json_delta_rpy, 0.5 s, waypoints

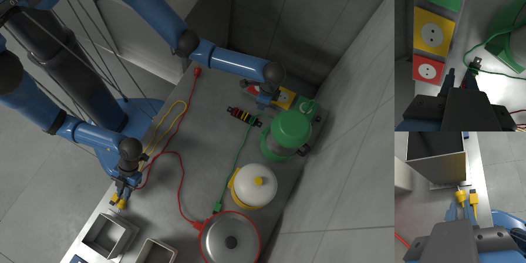R 361 -310 64, 4 -60 -80, -100 -7 0, 19. L 635 253 83, 0 0 -100, 15 -99 0, 28. Base. Camera 701 -285 1174, -20 27 -94, 86 51 -4

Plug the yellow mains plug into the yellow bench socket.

{"right": {"position": {"x": -1.7, "y": 0.8, "z": -5.3}, "rotation": {"roll": 3.0, "pitch": 0.3, "yaw": 1.8}, "grip": 0.31}, "left": {"position": {"x": -0.1, "y": 0.3, "z": -0.2}}}
